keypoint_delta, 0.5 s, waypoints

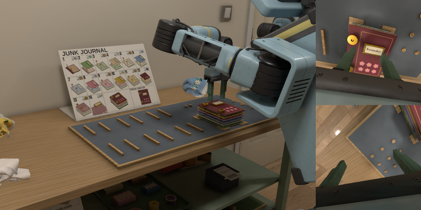R 450 360 1409, 0 100 0, -98 0 -19, 110. L 247 406 1330, 0 100 -1, 81 0 59, 58. Base. Camera 514, 1 32 95, 100 -3 0

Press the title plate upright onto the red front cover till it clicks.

R499500499502499499501500502 L427463410538500527465502474 B500500500
